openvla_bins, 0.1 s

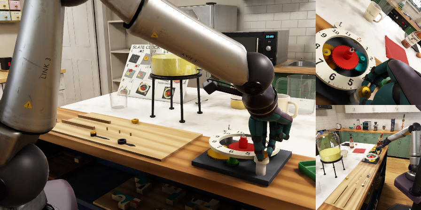R 242 108 706, 7 96 29, 61 -27 74, 17, tips 14 29 124, 24 62 125, 5 59 124, -10 43 56, -22 42 51. Base. Camera 359, -3 -97 -25

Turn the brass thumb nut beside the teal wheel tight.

128 128 128 128 137 130 4 128 128 128 128 128 128 128 128 128 128 128 128 128 128 128 128 128 128
